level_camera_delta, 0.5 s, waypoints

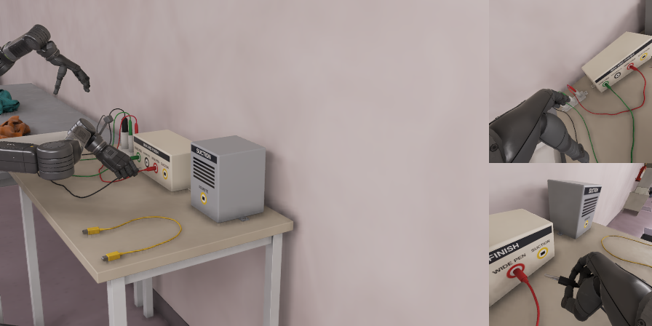R -379 642 1832, 31 86 40, 80 -1 -60, 4, tips 18 32 106, 19 58 108, 6 44 67, -10 41 59, -22 40 54. L -637 394 2079, 0 100 0, -83 0 -55, 96, tips 15 12 123, 21 -106 124, 4 -106 125, -13 -107 122, -28 -104 102. Base. Camera 702, 1 31 95, 100 -2 0

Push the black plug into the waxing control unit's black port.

R449503578500520500497t499501500i500496498m500500500r500502500l501500500 L500500501 B500500500
